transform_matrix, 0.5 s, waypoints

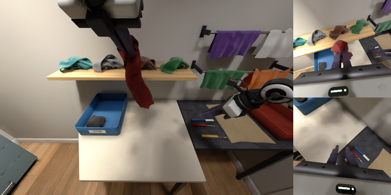R 496 -290 201, 41 33 -85, 62 -79 -1, 30. L 490 55 502, 71 -13 -69, -18 -98 0, 7. Base. Head 0 38. Camera 157 0 576, 79 0 -61, 0 -100 0
right matrix: 0.670 0.618 0.411 0.496 0.522 -0.786 0.332 -0.290 0.528 -0.008 -0.849 0.201; gripper: 0.030
left matrix: 0.675 -0.181 0.715 0.490 -0.121 -0.983 -0.135 0.055 0.727 0.005 -0.686 0.502; gripper: 0.007
base: 0.000 0.000 0.000
head: -0.002 0.659

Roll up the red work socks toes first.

right matrix: 0.670 0.618 0.411 0.496 0.522 -0.786 0.331 -0.290 0.528 -0.008 -0.849 0.201
left matrix: 0.634 -0.212 0.744 0.485 -0.132 -0.977 -0.166 0.075 0.762 0.007 -0.648 0.583; gripper: 0.004
head: -0.011 0.659
